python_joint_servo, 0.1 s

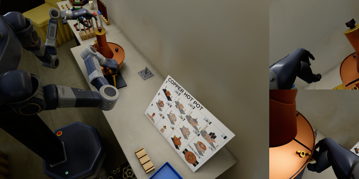R joints 2 67 -87 90 29 -90 86, 473 77 919, 2 0 -100, 100 0 2, 37, tips 15 11 125, 15 82 125, 6 44 74, -10 40 66, -21 39 59. L joints 68 27 -15 113 59 -78 -28, 466 423 1085, 60 -6 -80, -80 1 -60, 36, tips 15 -11 125, 15 -82 126, 7 -43 74, -10 -40 66, -22 -39 59. Torso joints 600. Base. Camera 287 -706 1741, 25 57 -79, 91 -41 -1
right.servo_j([0.033, 1.168, -1.513, 1.570, 0.505, -1.574, 1.493])
right.gripper.move(0.037)
right.move_thumb(0.015, 0.011, 0.125)
right.move_index(0.015, 0.082, 0.125)
right.move_middle(0.006, 0.044, 0.074)
right.move_ring(-0.010, 0.040, 0.066)
right.move_little(-0.021, 0.039, 0.059)
left.servo_j([1.182, 0.469, -0.265, 1.976, 1.029, -1.362, -0.496])
left.gripper.move(0.036)
left.move_thumb(0.015, -0.011, 0.125)
left.move_index(0.015, -0.082, 0.126)
left.move_middle(0.007, -0.043, 0.074)
left.move_ring(-0.010, -0.040, 0.066)
left.move_little(-0.022, -0.039, 0.059)
torso.move(0.600)
base.move(0.000, 0.000, 0.000)

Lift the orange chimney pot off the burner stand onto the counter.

right.gripper.move(0.036)
right.move_index(0.015, 0.083, 0.125)
right.move_ring(-0.010, 0.041, 0.065)
left.servo_j([1.307, 0.503, -0.433, 1.963, 1.016, -1.353, -0.458])
left.gripper.move(0.037)
left.move_thumb(0.015, -0.011, 0.124)
left.move_index(0.016, -0.082, 0.126)
left.move_ring(-0.010, -0.040, 0.065)
left.move_little(-0.021, -0.039, 0.060)
